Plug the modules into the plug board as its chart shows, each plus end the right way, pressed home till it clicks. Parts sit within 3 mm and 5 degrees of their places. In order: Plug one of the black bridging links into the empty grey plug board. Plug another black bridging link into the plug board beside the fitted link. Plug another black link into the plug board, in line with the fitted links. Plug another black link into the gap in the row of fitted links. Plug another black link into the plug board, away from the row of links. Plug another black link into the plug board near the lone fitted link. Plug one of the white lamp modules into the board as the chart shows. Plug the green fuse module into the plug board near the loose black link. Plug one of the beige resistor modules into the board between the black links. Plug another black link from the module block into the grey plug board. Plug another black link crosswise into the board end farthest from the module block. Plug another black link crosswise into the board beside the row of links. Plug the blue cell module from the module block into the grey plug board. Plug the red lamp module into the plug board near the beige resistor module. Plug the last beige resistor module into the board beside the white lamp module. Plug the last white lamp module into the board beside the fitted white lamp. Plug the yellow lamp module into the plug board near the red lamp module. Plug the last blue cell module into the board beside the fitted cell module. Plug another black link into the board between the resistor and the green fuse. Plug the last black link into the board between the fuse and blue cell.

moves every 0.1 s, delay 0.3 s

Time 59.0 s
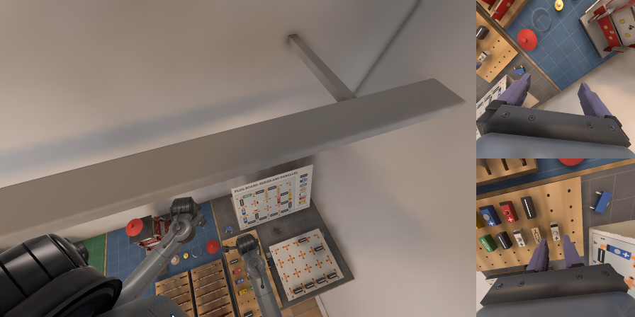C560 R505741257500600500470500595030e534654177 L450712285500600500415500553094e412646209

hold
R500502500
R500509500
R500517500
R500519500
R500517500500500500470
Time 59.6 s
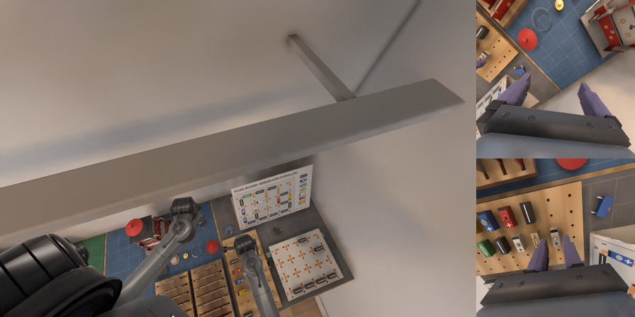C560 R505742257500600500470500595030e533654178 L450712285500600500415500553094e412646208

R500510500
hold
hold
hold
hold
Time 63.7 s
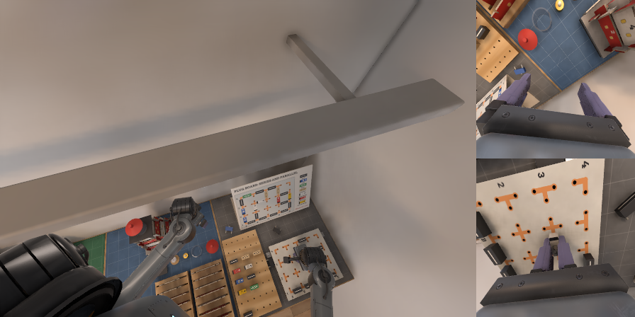C561 R572749247500600500469500595015e546653171 L450712285500600500415500553094e412646208

hold
R500501500
R500500500
R500497500
R499488500
R497478499
R484474491e488501480
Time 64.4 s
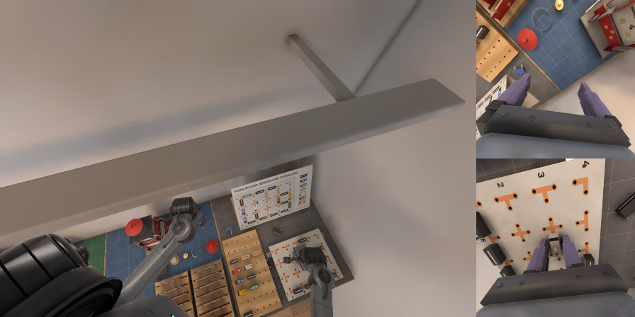C560 R572748247500600500469500595030e546653171 L450712285500600500415500553094e412646208

R468477482
R457487475
R452496473
R450500472
R450501472
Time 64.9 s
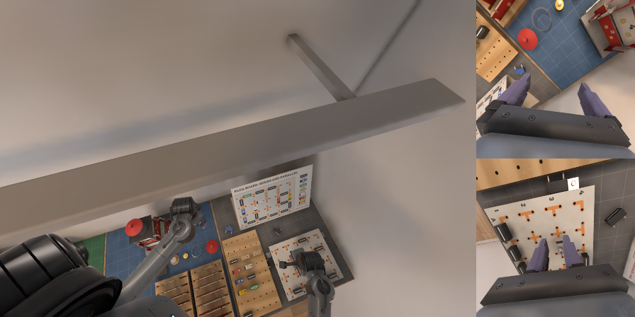C560 R562737242500600500469500595030e540653162 L450711285500600500415500553094e411646209

R450501472
R450500472
R452501473
R456504475e516494490
R468509482e511498498
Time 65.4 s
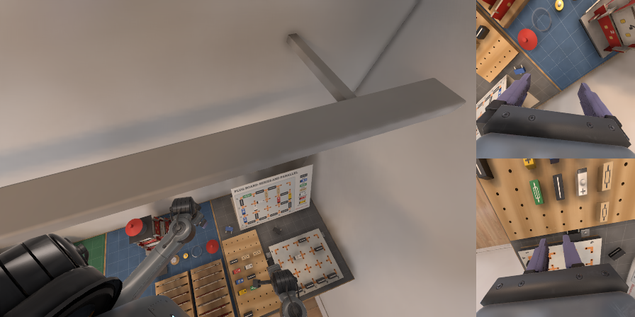C560 R532737225500600500469500595030e540648141 L450711285500600500415500553094e411646209

R483513490e503500503
R493509497e499501503
Re499500501
hold
hold
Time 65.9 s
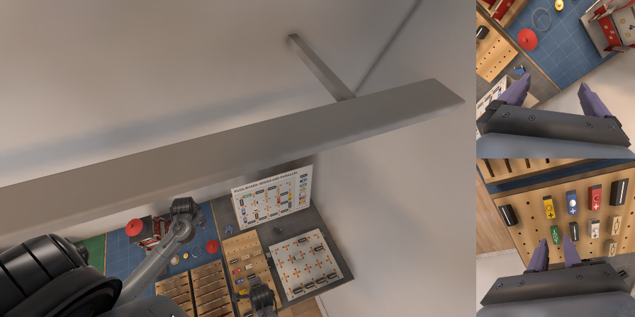C561 R518741217501600500469500595030e545647140 L450711285500600500415500553094e412646209

R500509500
R499518500
R499520501
R500517501
R501510500
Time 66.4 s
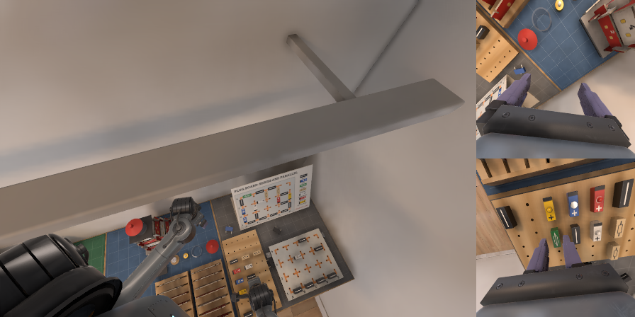C560 R518744216500600500469500595030e545647141 L450712285500600500415500553094e412646208

hold
hold
R500500500500500501470
hold
hold
hold
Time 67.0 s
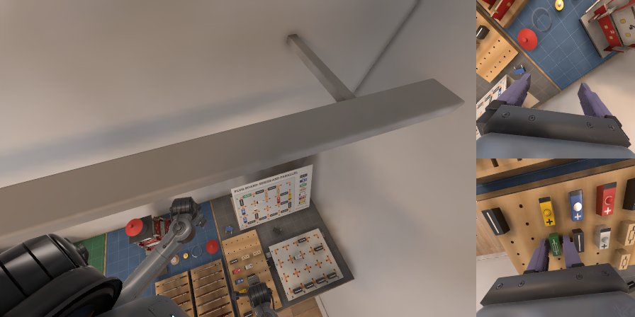C560 R518750217500600500469500595030e543648143 L450712285500600500415500553094e412646208

hold
hold
R500498500
R500488500
R501477501
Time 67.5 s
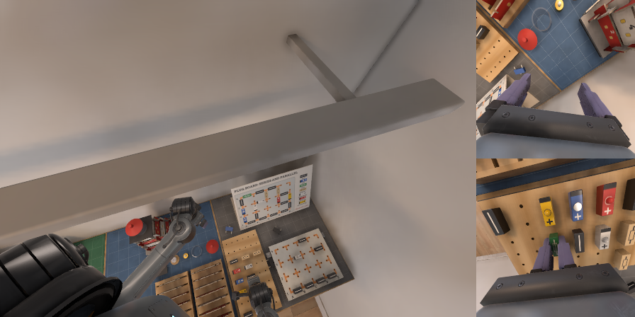C560 R517750217499600500469500595015e542648143 L450712285500600500415500553094e412646208

R508468509
R516465518
R526475530
R534490538
R537498543
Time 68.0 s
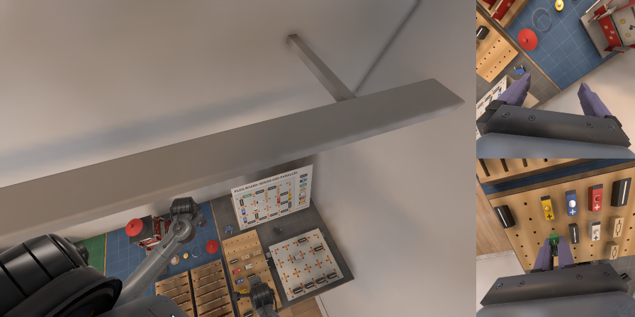C561 R519741218499600500469500595015e543647140 L450712285500600500415500553094e412646208

R537499542500500499500
R537500542
R537502541
R534508539e509506542
R529516533e514503540
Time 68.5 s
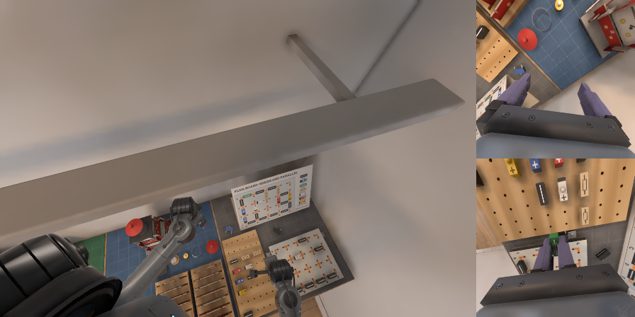C560 R538734240500600500469500595015e536652157 L450712285500600500415500553094e412646208

R518522519
R505522506
R499514499
R500505499
hold
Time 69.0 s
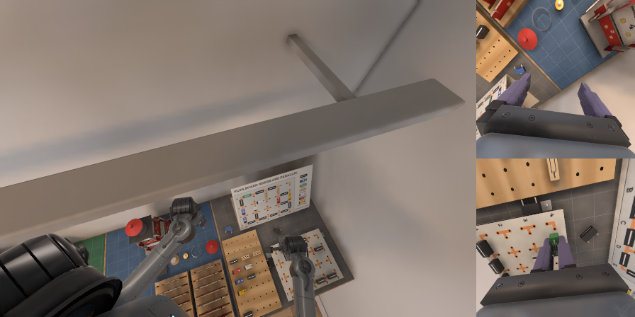C560 R553742257500600500469500595015e541654174 L450711285500600500415500553094e412646209

hold
hold
R500502500
R500505500
R500506500
R499505500
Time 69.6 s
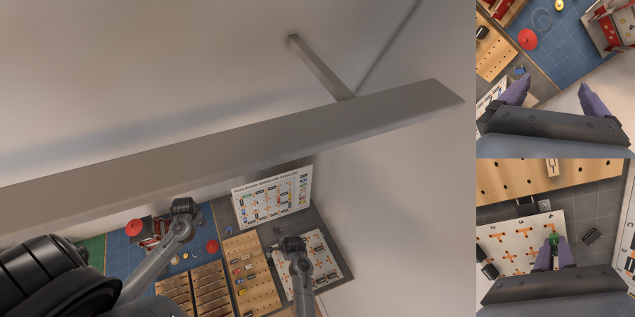C560 R553744256500600500469500595015e542654175 L450712285500600500415500553094e412646209

R500506500
R500507500
R500507500
R500508500
R500509500
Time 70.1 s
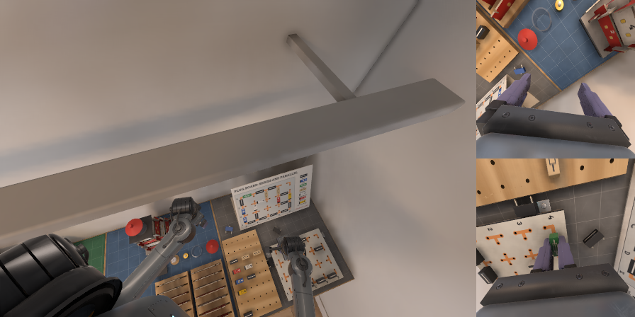C560 R553747256500600500469500595015e542654176 L450712285500600500415500553094e412646209

R500508500
hold
hold
R500504500501500500510
R500502500501500500515
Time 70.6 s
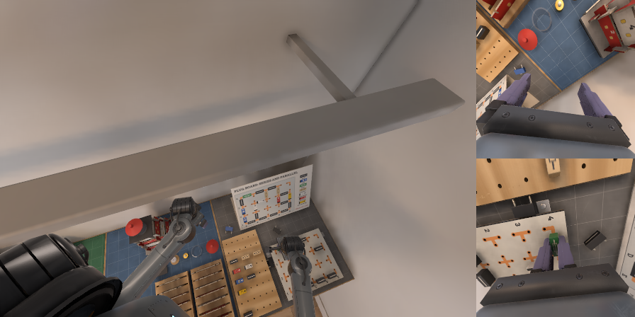C561 R553749256500600499469500595015e542653177 L450712285500600500415500553094e412646208

hold
hold
hold
hold
R500499500
R500497500
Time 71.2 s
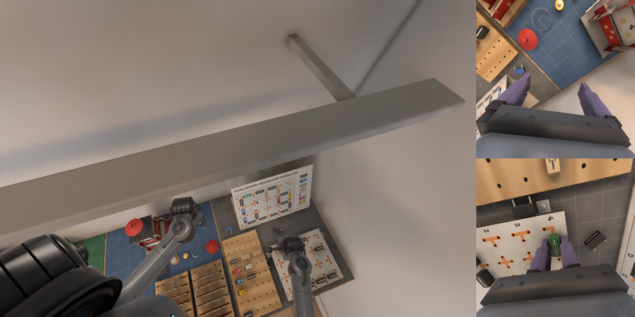C560 R553749256500600500469500595029e542654176 L450711285500600500415500553094e412646209

R500489500
R497480499
R486475498
R472476495
R460485493
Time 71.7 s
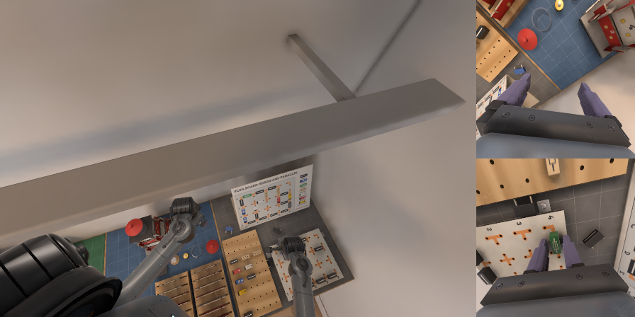C560 R552745256500600500469500595030e542654175 L450711285500600500415500553094e412646209

R453495492
R452501492
R456503493
R470509494
R484513497
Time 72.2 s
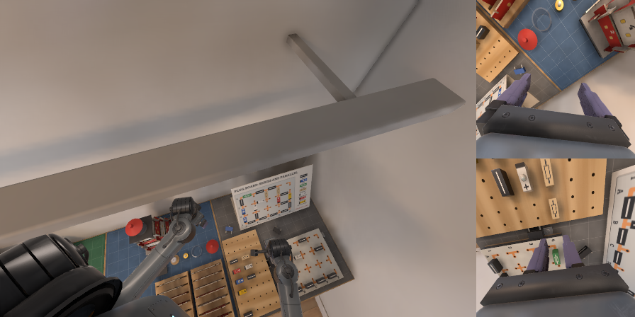C561 R531737253500600500469500595030e537654167 L450711285500600500415500553094e412646209

R494509499
hold
R500500500
hold
hold
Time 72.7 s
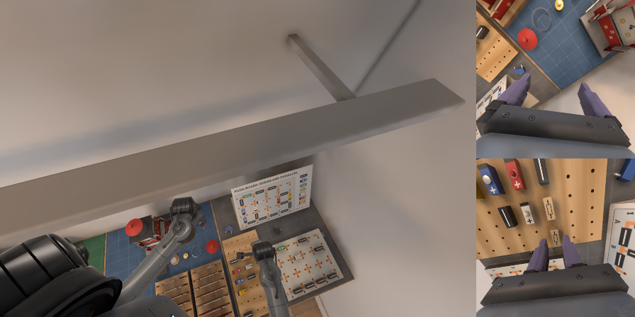C560 R522741251500600500469500595030e536654168 L450711285500600500415500553094e412646209

hold
R500509500e503500506
R500517501e503500509
R500520501
R499518500500500500470
R500510499
hold
R500500500
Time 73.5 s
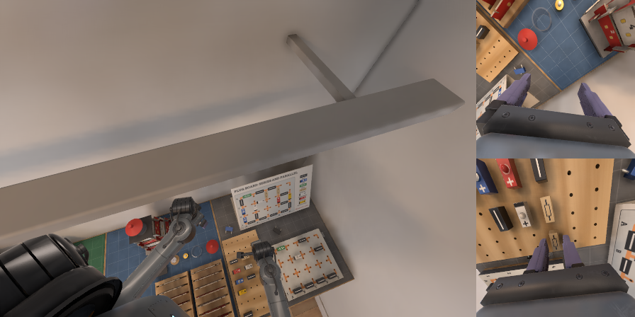C560 R522749251500600500469500595030e537654172 L450712285500600500415500553094e412646208

hold
hold
hold
hold
R500498500
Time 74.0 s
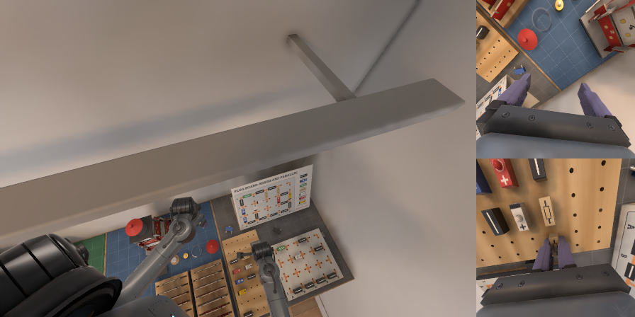C560 R522750251500600500469500595015e537654172 L450712285500600500415500553094e412646208

R500488500
R502476500
R512467501499494500500
R525465503499486500500
R539476506500478500500
R548490507500471500500
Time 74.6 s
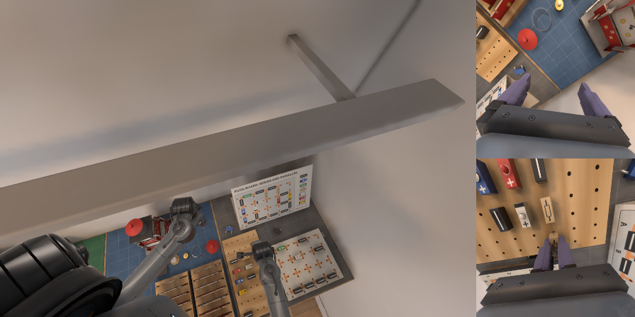C560 R522745251500600501469499595015e537654169 L450712285500600500415500553094e412646208

R550498507500467500500
R548500507500467500500
R545500506500468500500
R545500506499468499500e527497518
R545500506499467499500e532494519
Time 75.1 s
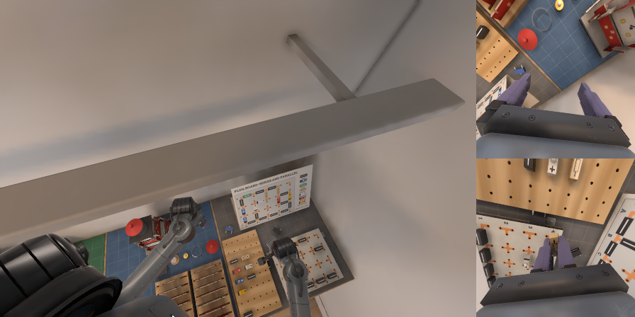C560 R543734254500600500431500573015e541654169 L450712285500600500415500553094e412646208

R546500507500467500500e533492519
R546500507500468501500e535489520
R548501507500468501500
R548508507500470500500
R543517506500475500500
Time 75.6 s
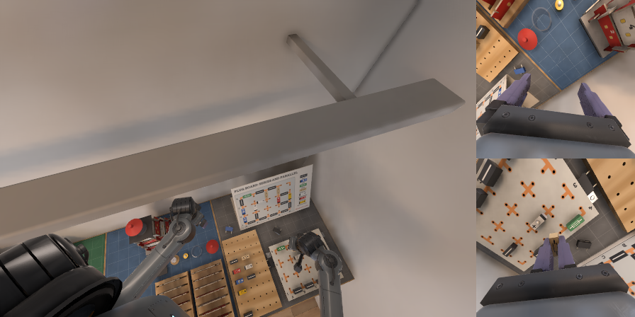C560 R568734258501600500402501518015e556651178 L450711285500600500415500553094e412646208

R526522503500486500500
R509522501
R499515499
R499505500
hold
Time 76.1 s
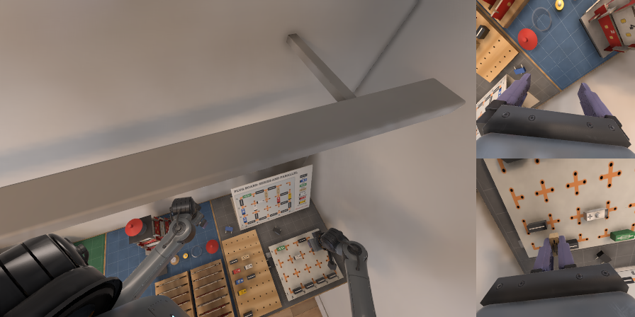C560 R591742261500600499405499470015e573642192 L450711285500600500415500553094e411646209

R500500500500500500500
hold
R499501500500499500500
R499502500
R499504500
R500505500
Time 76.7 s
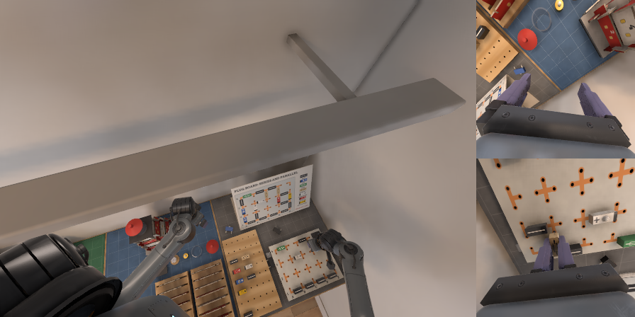C560 R591744261500600500405500470015e573642192 L450711285500600500415500553094e412646209

R500506500
R500506500
R500505501
R500505500
R500506500
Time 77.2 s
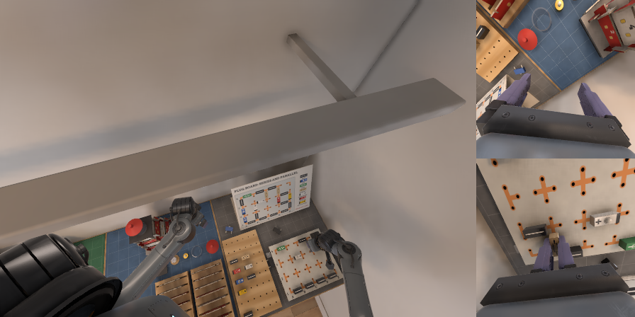C560 R590747261500600500405500469015e572642193 L450711285500600500415500553094e412646209

R500507500
R500508500
hold
hold
R499504500501500499510
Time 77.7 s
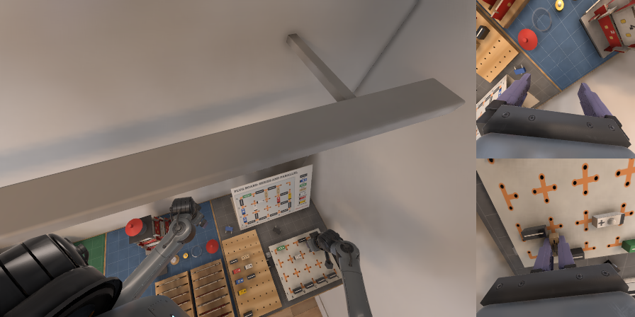C561 R590748261500600500405500469015e572642195 L450712285500600500415500553094e412646208

R500502500501500499515
R500501500500500500500
hold
hold
R500498500
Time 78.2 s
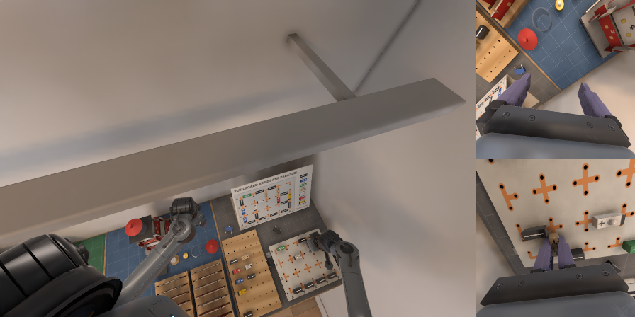C561 R590749261500600500405500469027e572642194 L450711285500600500415500553094e411646209

R499489500
R497478499500502500500
R482474496500507500500
R464477493500513500500
R451487490500519500500
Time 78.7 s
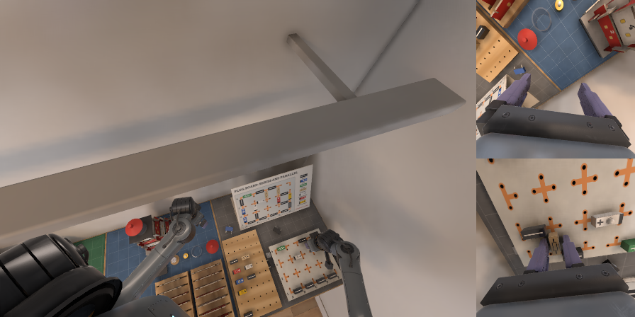C560 R590745261500600500405500470030e573643191 L450711285500600500415500553094e411646209

R447495489500523500500
R444499489500526501500
R443501489500527501500
R443501489499528500500
R444500489499529500500
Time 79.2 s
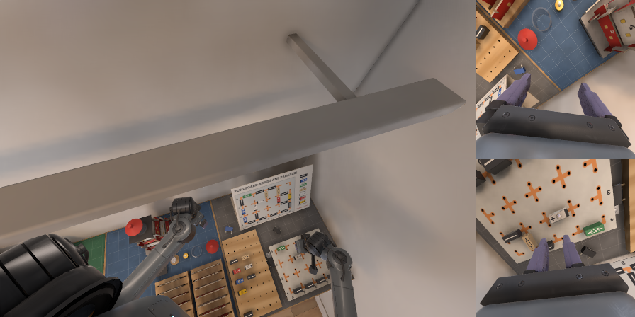C560 R568737257501600500400500501030e558651176 L450711285500600500415500553094e411646209

R444500490500530500500
R444500489501530500500
R444500489500529500500
R444500489500528500500
R445500490500527500500
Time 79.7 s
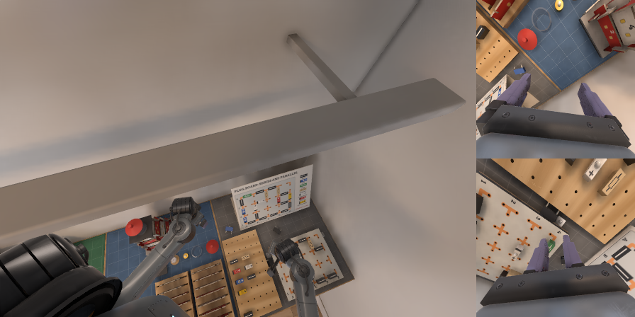C560 R537737251500600500416500554030e543653166 L450711285500600500415500553094e411646209

R446501489500525500500
R446502490500523500500
R451503491500519500500
R466508493500512500500
R481512496501507500500
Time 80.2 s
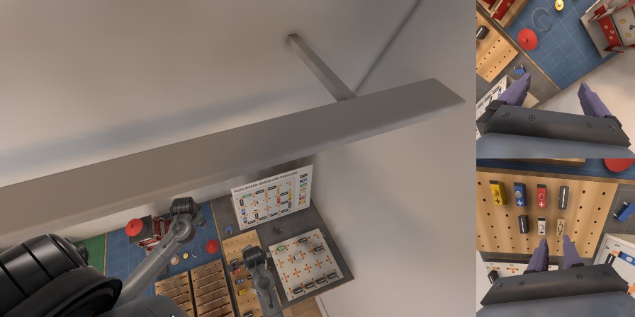C560 R510737245500600499450501587030e537653164 L450711285500600500415500553094e411646209

R493509499
R498503500
hold
hold
R500509500
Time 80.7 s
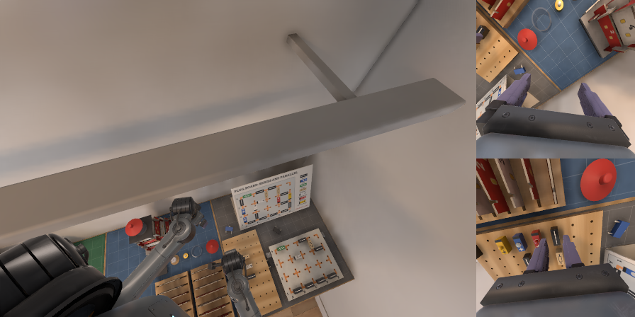C560 R493741242500600500470500595030e532654167 L450711285500600500415500553094e411646209

R500518500
R500520500
R500517500500500500470
R500510500
hold
